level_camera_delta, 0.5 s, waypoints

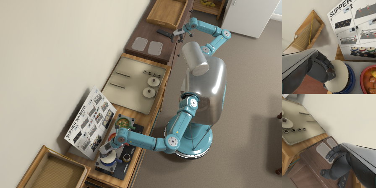R 341 1401 1514, 0 100 0, -98 0 17, 37, tips 15 21 124, 24 73 125, 7 73 125. L -168 1412 520, 1 100 0, 90 -1 43, 12, tips 15 -31 124, 21 -57 125, 4 -59 125. Base. Camera 1579, 2 82 57, 100 -3 0

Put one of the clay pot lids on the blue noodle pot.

R500500500500500500501t500500500i500500500m500500500 L500506500500500501488t501486496i499510497m500504498 B500500500
